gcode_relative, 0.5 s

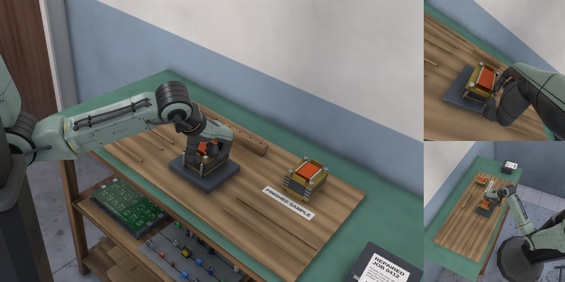R 149 -491 88, 0 0 -100, 50 -87 0, 12, tips 28 34 128, 25 78 130, 8 53 79, -14 50 71. Base. Camera -633 -324 744, 79 -18 -59, -16 -98 9

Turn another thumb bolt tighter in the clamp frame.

G91 G1 X-0.1 Y-0.2 Z-0.4 A0.0 B0.0 C0.0 S31.7
M100 (thumb) -3.8 -9.2 1.9
M100 (index) -1.2 7.7 0.6
M100 (middle) 0.0 0.2 5.6
M100 (ring) 0.1 -1.0 5.6
